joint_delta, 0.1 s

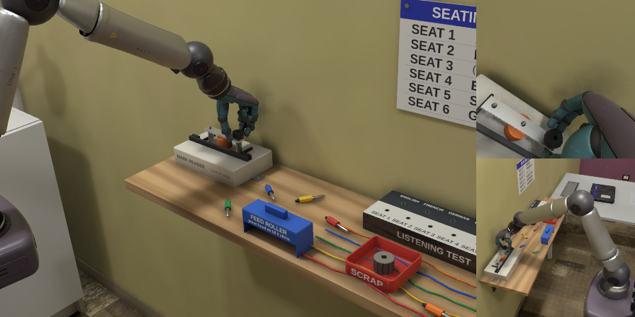R joints 2 35 -4 87 20 24 -27, 665 -20 95, -2 -1 -100, 99 10 -2, 30, tips 15 24 124, 24 69 125, 6 69 125, -10 41 61, -22 40 55. Torso joints 646. Base. Camera -115 -1101 701, 52 72 -45, 79 -61 -8

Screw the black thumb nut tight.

R695562713406544659123499t500500500i500500500m500500500r500500502l501498502 B500500500
